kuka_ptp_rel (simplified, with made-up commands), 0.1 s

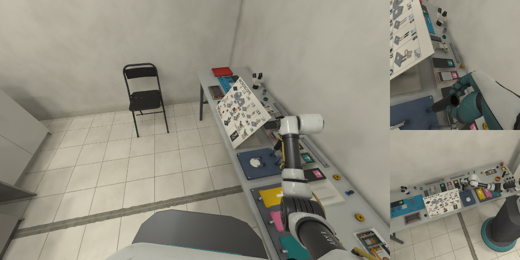R joints 27 19 84 2 -76 25, 565 -409 210, 1 -1 -100, 88 -47 1, 21, tips 15 28 124, 24 64 125, 6 65 125, -10 43 56, -22 41 51. Torso joints 443. Base. Camera 70 3 783, 65 7 -76, 10 -99 0

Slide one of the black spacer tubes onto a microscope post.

PTP_REL {A1 -0.48, A2 -0.39, A3 -1.72, A4 -0.43, A5 2.18, A6 0.19}
GRIP(6.3)
